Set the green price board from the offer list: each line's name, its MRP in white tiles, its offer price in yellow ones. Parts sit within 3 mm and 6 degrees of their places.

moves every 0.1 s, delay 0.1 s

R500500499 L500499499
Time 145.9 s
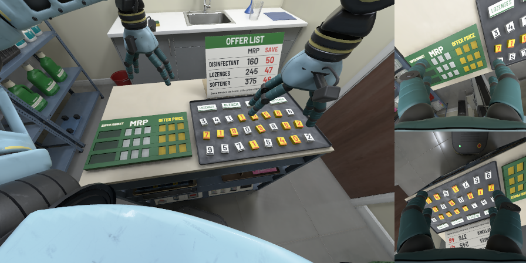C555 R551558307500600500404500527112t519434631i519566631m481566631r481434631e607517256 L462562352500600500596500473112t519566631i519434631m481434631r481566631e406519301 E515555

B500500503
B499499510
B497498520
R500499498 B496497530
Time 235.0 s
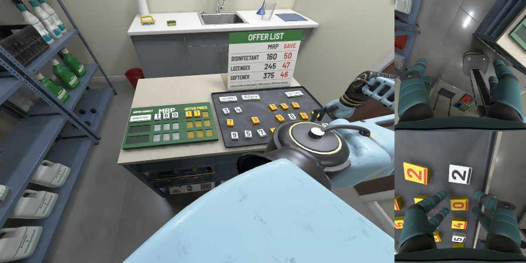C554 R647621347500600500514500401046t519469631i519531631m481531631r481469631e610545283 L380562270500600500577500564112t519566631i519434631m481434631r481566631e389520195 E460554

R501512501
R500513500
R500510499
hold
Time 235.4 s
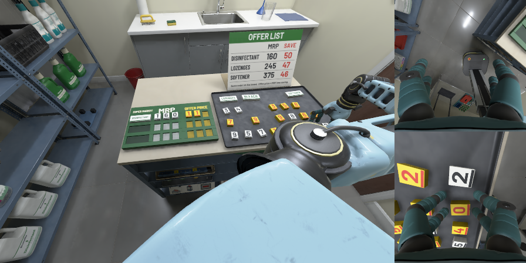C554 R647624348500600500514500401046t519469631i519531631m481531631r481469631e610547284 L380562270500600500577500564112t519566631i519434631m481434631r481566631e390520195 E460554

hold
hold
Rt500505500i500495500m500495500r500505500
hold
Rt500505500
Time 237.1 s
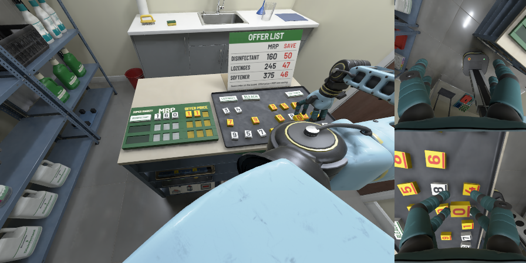C554 R618612353501600500513500401035t519474631i519525631m481527632r481473632e610538279 L380562270500600500577500564112t519566631i519434631m481434631r481566631e390520195 E460554

R435500509e499500511
R434500509m500496499r500504500
R434500510500501501500r500504499
R435500510
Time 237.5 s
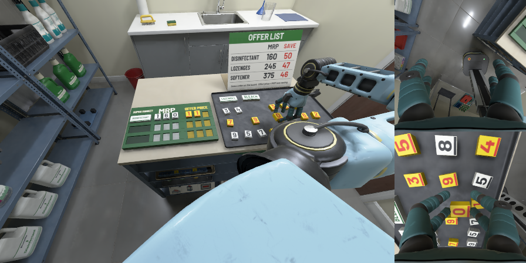C554 R598613356501600500513500401035t519474631i519525631m481526631r481473632e609538282 L380562270500600500577500564112t519566631i519434631m481434631r481566631e390520195 E460554

R436499509
R436499509m500496499r500504499e493509531
R435499509r500505499
R435499509
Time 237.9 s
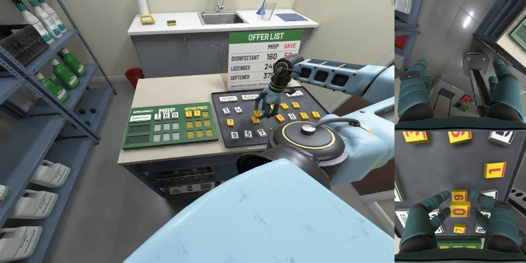C554 R572613361501600500512500401035t519474631i519525631m481526631r481473631e607540295 L380562270500600500577500564112t519566631i519434631m481434631r481566631e390520195 E460554

R436499510
R436500509500501501500m500495499
R436500509
R436500509
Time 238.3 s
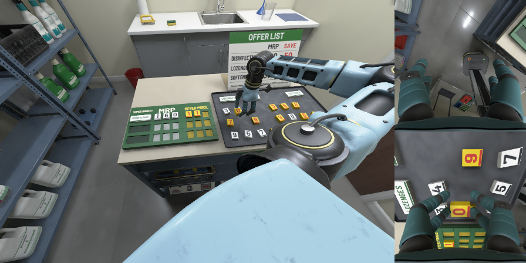C554 R552613364501600499511499401035t519474631i519525631m481526631r481474631e603543306 L380562270500600500577500564112t519566631i519434631m481434631r481566631e390520195 E460554

R435500509
R436501510r500506498
R441504508
R448507507501500500500m500494499
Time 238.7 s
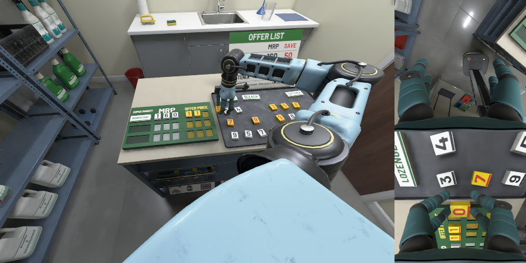C554 R530613368500600499511499401035t519474631i519525631m481526631r481474631e592550321 L380562270500600500577500564112t519566631i519434631m481434631r481566631e390520194 E460554

R462510505
R476512503
R489509501r500506499
R496504499
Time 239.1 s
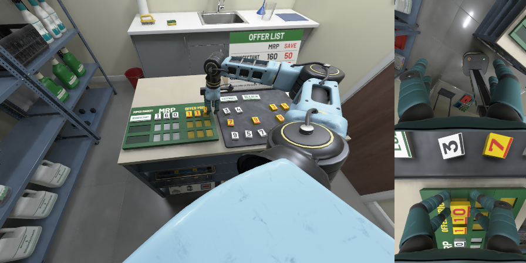C554 R517617370501600499511499401035t519474631i519525631m481526631r481474631e581555330 L381562269500600500577500564112t519566631i519434631m481434631r481566631e390520194 E460554

hold
Rm500493499
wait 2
Rm500493498
R501500499r500507499
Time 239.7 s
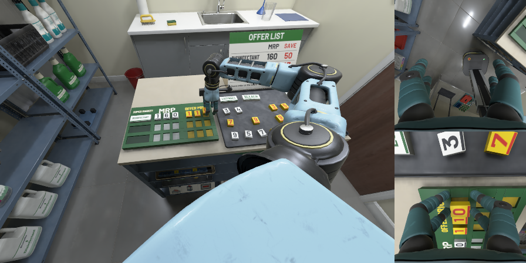C554 R516618370500600500511500401035t519474631i519525631m481526631r481474631e581555330 L381562270500600500577500564112t519566631i519434631m481434631r481566631e390520194 E460554

hold
hold
hold
R501504500t500498500i500502500m500495499r500506499
R501507500
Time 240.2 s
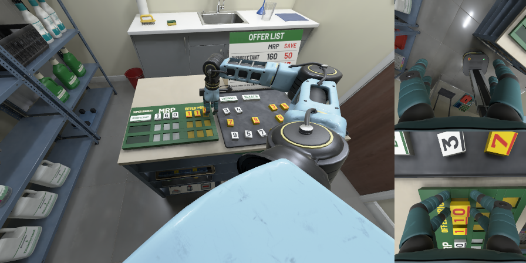C554 R516618370500600500511500401035t519474631i519525631m481526631r481474631e581556330 L381562270500600500577500564112t519566631i519434631m481434631r481566631e390520194 E460554

R501508500
R501506499m500496499
R501506499
R500506499r500505499
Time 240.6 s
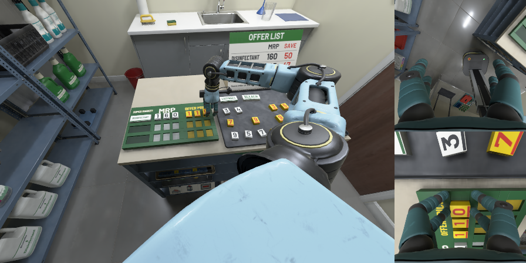C554 R517621370500600500511500401038t519473631i519527631m481526631r481474631e581556330 L381562270500600500577500564112t519566631i519434631m481434631r481566631e390520194 E460554

R500504499
Rm500496499
hold
hold
Rt500496500i500504500m500501499r500499499
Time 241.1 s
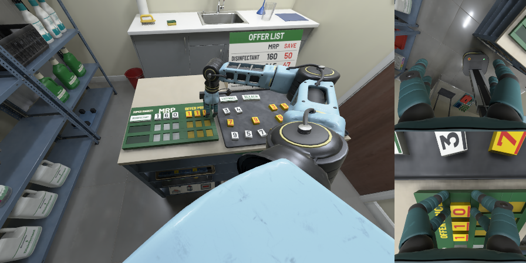C554 R517622370500600500511500401039t519473631i519527631m481527631r481474631e581556330 L381562270500600500577500564112t519566631i519434631m481434631r481566631e390520194 E460554

Rm500502499r500498499
Rm500502499r500497499
Rm500502500r500497500
Rm500503501
R500498499r500498501
